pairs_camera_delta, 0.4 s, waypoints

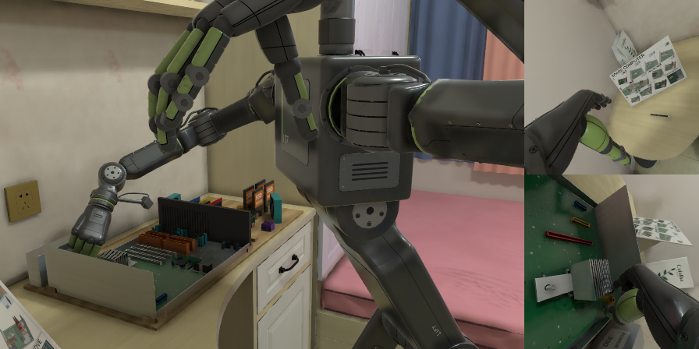R -418 215 1079, -40 91 13, 23 24 -94, 9, tips 14 29 124, 18 61 125, 7 44 67, -10 40 59, -21 39 53. L -18 -37 375, 0 96 26, 97 -7 23, 96, tips 15 12 123, 21 -106 124, 4 -106 125, -13 -107 122, -28 -104 102. Base. Camera 531, -1 -97 -25

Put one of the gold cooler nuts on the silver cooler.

R: position x=+30 y=-58 z=-15 rotation rx=+2.2 ry=+5.0 rz=-9.9 grip=-9 thumb thumb_x=+4 thumb_y=+21 thumb_z=-7 index index_x=+1 index_y=-19 index_z=-8 middle middle_x=+0 middle_y=+0 middle_z=-4 ring ring_x=-1 ring_y=+1 ring_z=-2 little little_x=+0 little_y=+1 little_z=-2 | L: position x=+1 y=+0 z=-1 rotation rx=-0.8 ry=+0.2 rz=-0.3 | base forward=+0 left=+0 turn_left=+0.0
